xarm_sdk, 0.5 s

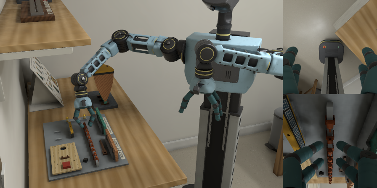R 382 -554 68, 26 25 -93, -70 71 0, 22, tips 19 -19 131, 19 20 131, -19 20 131, -19 -20 131. L 473 28 311, 0 0 -100, 0 -100 0, 112, tips 19 66 131, 19 -66 131, -19 -66 131, -19 66 131. Base. Camera 1444 268 822, -82 -40 -41, -44 90 -1
right.set_servo_cartesian([381.8, -553.8, 67.6, -179.9, 21.0, -135.2])
right.set_gripper_position(171)
right.move_thumb(18.6, -19.1, 131.2)
right.move_index(18.6, 19.5, 131.4)
right.move_middle(-18.6, 19.5, 131.4)
right.move_ring(-18.6, -19.6, 131.4)
left.set_servo_cartesian([473.4, 28.4, 311.0, -179.9, 0.1, 0.0])
left.set_gripper_position(850)
left.move_thumb(18.6, 66.1, 131.0)
left.move_index(18.6, -66.1, 131.0)
left.move_middle(-18.6, -66.1, 131.0)
left.move_ring(-18.6, 66.1, 131.0)
base.move(0.0, 0.0, 0.0)

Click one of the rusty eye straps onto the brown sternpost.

right.set_servo_cartesian([380.9, -553.6, 53.2, -180.0, 21.0, -135.3])
right.move_thumb(18.6, -18.6, 131.3)
right.move_ring(-18.6, -19.5, 131.4)
left.set_servo_cartesian([473.3, 28.3, 311.0, -179.9, 0.0, 0.0])
base.move(-0.1, 0.0, 0.0)
